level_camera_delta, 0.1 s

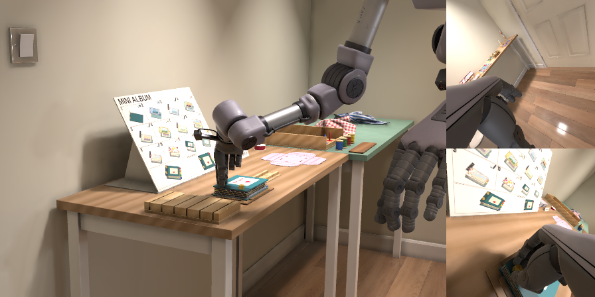R -1 390 1555, -2 100 4, -2 -4 100, 8, tips 14 35 124, 21 59 125, 5 57 125, -12 43 56, -28 40 51. L 241 200 665, 0 100 0, 88 0 48, 96, tips 15 12 123, 26 -105 124, 5 -106 125, -16 -106 122, -40 -102 103. Base. Camera 439, 0 19 98, 100 -1 0

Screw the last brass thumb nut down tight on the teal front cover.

R500499501501559499492t502509497i500496499m500496498r500500500l500500500 L500500500500500500500 B500500500
